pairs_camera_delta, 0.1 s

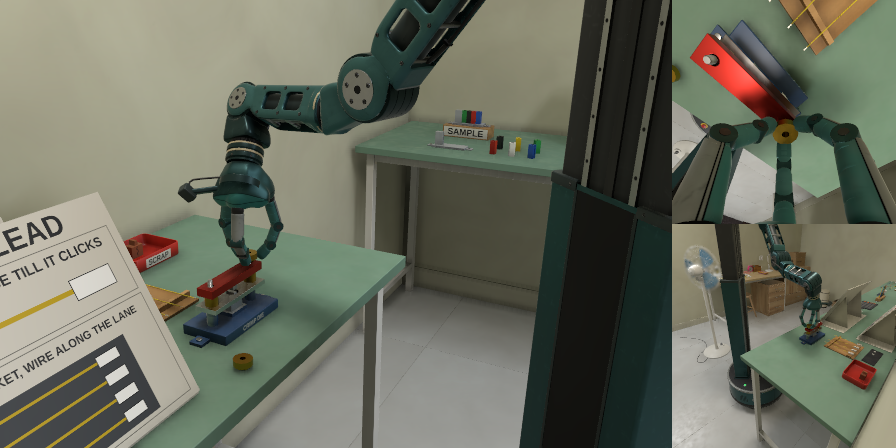R -147 48 1077, 1 92 39, 16 -39 91, 24, tips 0 -18 152, 18 11 152, -18 10 152. Base. Camera 514, 1 -94 -34

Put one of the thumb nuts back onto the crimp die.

position x=-1 y=+1 z=+1 rotation rx=+0.4 ry=+26.2 rz=+9.8 grip=-14 thumb thumb_x=+0 thumb_y=+8 thumb_z=-4 index index_x=-11 index_y=-7 index_z=-5 middle middle_x=+11 middle_y=-7 middle_z=-5 | base forward=+0 left=+0 turn_left=+0.0
